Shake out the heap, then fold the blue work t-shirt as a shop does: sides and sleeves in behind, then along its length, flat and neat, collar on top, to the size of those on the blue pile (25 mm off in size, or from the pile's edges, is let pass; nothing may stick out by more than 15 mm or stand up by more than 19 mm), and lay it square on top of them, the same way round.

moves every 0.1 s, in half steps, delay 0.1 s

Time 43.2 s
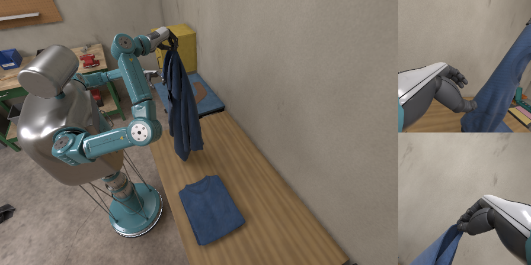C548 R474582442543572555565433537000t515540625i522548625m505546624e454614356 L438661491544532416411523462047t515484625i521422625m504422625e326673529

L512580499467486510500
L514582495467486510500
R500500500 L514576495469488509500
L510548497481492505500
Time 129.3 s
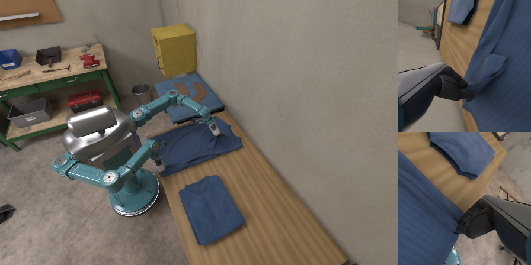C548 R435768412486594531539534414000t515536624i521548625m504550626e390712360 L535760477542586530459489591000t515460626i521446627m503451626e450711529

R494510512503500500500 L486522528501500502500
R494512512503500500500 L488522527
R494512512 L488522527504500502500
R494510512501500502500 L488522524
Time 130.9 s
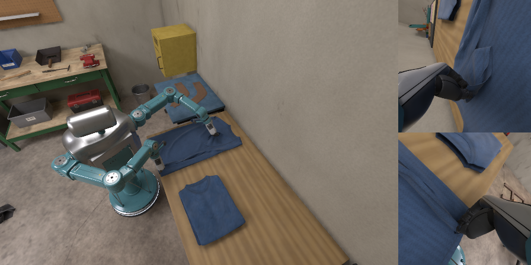C548 R432773417485593534538537415000t515536624i521548625m504550626e390715361 L530770488541586531459487590000t515460626i521446627m503451626e444709534

L496514511491500495500
L496514508492500496500
L498510507
L500504503497500500500
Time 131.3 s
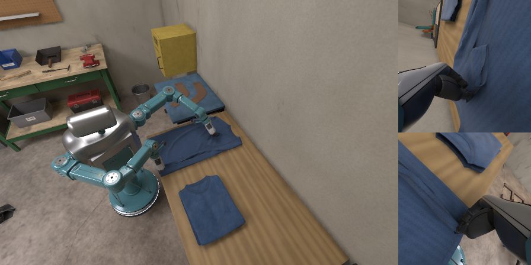C548 R432773417485593534538537415000t515536624i521548625m504550626e390715361 L529773490543586527459493591000t515460626i521446627m503451626e442708536

L500500500
hold
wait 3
Rt504535483i497477487m501488493 Lt502480492i499513494m501505496
Rt502519493i499495497m500500497 Lt501494497i500502498m501495499
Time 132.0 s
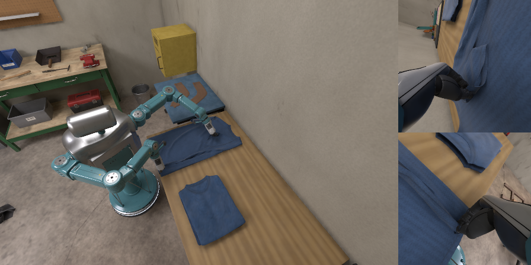C548 R432773417485593534538537415000t515536624i521548625m504550626e390715361 L529773490543586526459493591000t515460626i521446627m503451626e442708536

Rt500499499i500511500m501513500 Lt500509498i501487500m501486500
Rt500490500i500517501m501518501 Lt500515499i501486500m500484500
Rt500487501i500517499m501517501 Lt500518499i500486499m500484500
Ri500511499m500508500 Lt500510500i500494499
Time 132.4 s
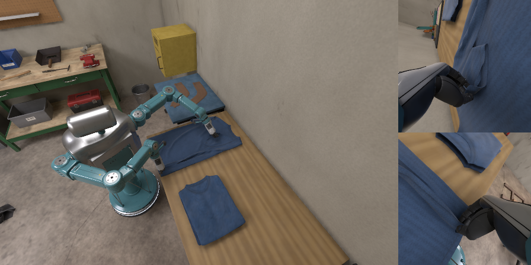C548 R432773417485593534538537416020t515530624i521564626m504565625e390715361 L529773490543586526459493591024t515472624i521432626m504435626e442708536

Rt500496501i500503500m500502500 Li500499499m500496499
Li500501500m500499500
Rt500501500 Lt500499500
Ri500499500
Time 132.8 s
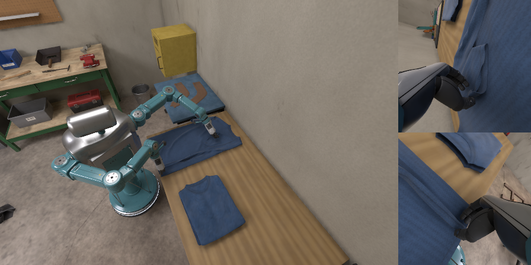C548 R432773417485593534538537416026t515527624i521567625m504567625e390715361 L529773490543586526459493591029t515475624i521431625m504431625e442708536

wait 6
R498500507501500502500 L496500508499500498500
R495498514 L493498518495500496500
R495498514 L491496522493500498500
R496496511 L493496520493498498500
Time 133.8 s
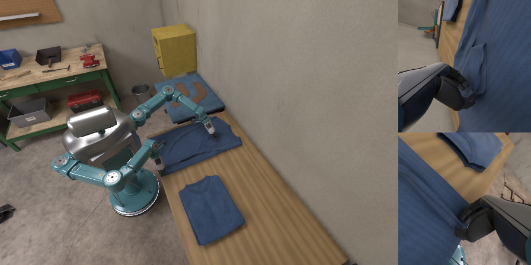C548 R432772419484592535538538416026t515527624i521567625m504567625e391715362 L528773492544586524459496591029t515475624i521431625m504431625e439707537

R496496505503500500500 L495494516493500498500
R497492502 L493490518494500499500
R498480497500500500500 L492480519495500504500e483504511
R500466493 L491468517496500508500
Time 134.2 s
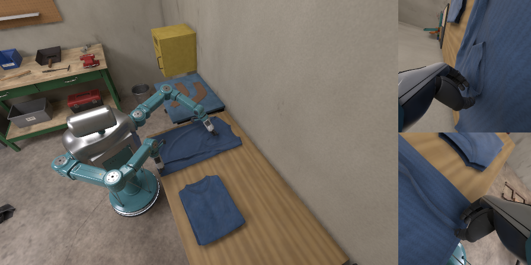C548 R431771420484592536538539416026t515527624i521567625m504567625e391714362 L527771495545587520459500591029t515475624i521431625m504431625e436707540

R501456492e499458496 L493456513496500508500
R501450489497500500500e496444495 L491450512497500510500
R502450486496500498500e495448494 L491448505497498512500
R499456483496498498500e493454490 L492450496497496515500
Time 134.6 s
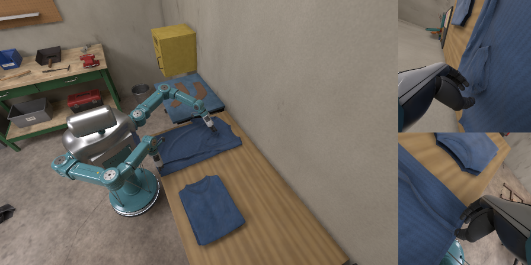C548 R431763418484593534538538416026t515527624i521567625m504567625e390707361 L525763498540590518459500591029t515475624i521431625m504431625e434707541

R499458476496496498500e489452486 L492450483496496518500
R498458468493494498500e485448484 L488448474495494519500
R495458461493494498500e480446477 L484446462495494519500
R495460454493496498500e475448471 L481444452496494521500
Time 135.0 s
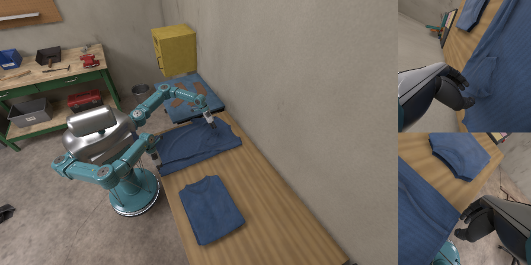C548 R431753412485594530542533415026t515527624i521567625m504567625e387694357 L522751494526595516455497589029t515475624i521431625m504431625e437706539

R494460446493496498500 L478442441496494521500
R492458440493494498500 L476442433496494521500
R491458436495494496500 L473440422496494521500
R493462435495496496500 L473442422495494519500
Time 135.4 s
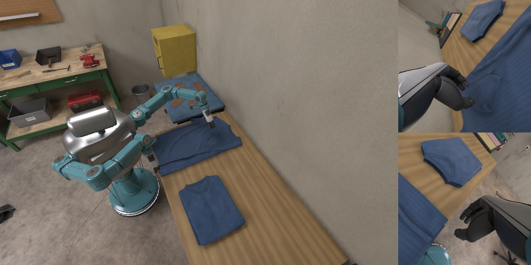C548 R429744400486596525545528416026t515527624i521567625m504567625e381687349 L516739481511598514452493588029t515475624i521431625m504431625e445707533

R495478458 L484462449497496512500
R499492486
L500500500
R500500500
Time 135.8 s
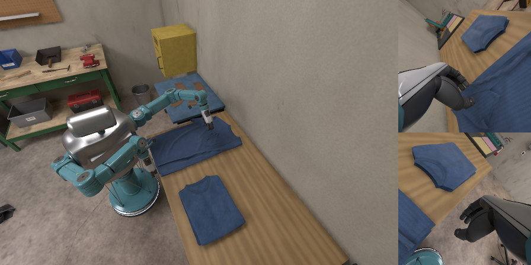C548 R429740393487596523547526416026t515527624i521567625m504567625e378686345 L513732472504599512451491587029t515475624i521431625m504431625e450708529

hold
hold
hold
B497501499
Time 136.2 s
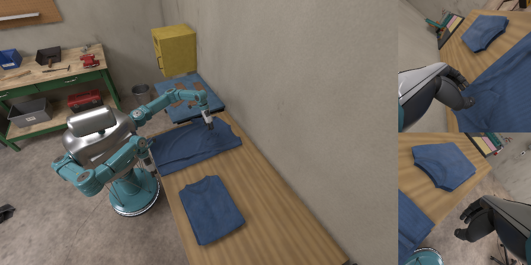C548 R428740393487597523547526416026t515527624i521567625m504567625e378686345 L513732472504599512451491587029t515475624i521431625m504431625e450708529

B489505497
B478510494
B467516491
B457521488
